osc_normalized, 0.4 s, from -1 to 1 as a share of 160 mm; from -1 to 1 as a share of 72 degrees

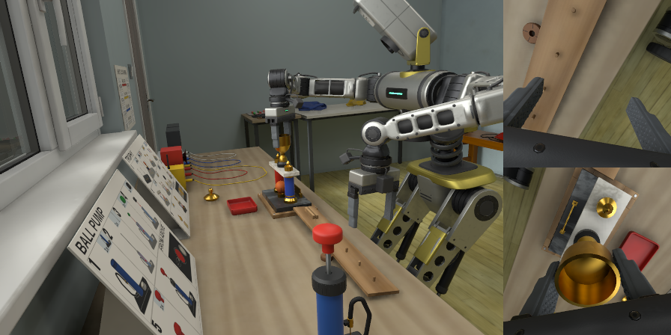R 458 -113 222, 1 1 -100, 75 66 1, 58. L 362 315 99, 7 -2 -100, -97 -23 -6, 97. Base. Camera 767 1084 463, -16 -95 -25, -98 18 -8

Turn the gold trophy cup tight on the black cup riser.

[0.001, -0.001, -0.001, 0.003, 0.007, -0.648, 0.13, 0.000, 0.000, 0.000, 0.000, 0.000, 0.000, -0.76, 0.000, 0.000, 0.000]
